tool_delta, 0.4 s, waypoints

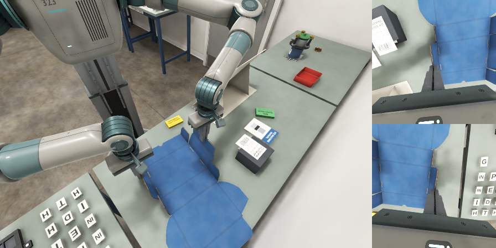R -172 594 239, -1 100 0, -83 -1 -55, 2. L 70 595 401, 1 100 1, -83 1 -55, 2. Base. Camera 723, -1 78 63, 100 1 0

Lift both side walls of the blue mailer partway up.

R500468489501500499538 L501532489499500500538 B500500500
